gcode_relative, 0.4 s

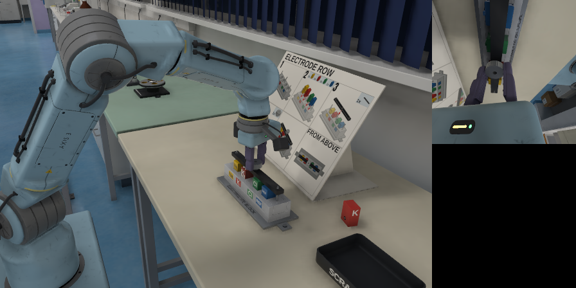R 526 -108 96, 0 0 -100, -94 -34 0, 29. Base. Camera 153 -727 484, 38 82 -43, 91 -42 -1

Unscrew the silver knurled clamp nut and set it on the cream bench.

G91 G1 X7.1 Y-6.7 Z0.2 A0.0 B-0.1 C42.3 S0.0
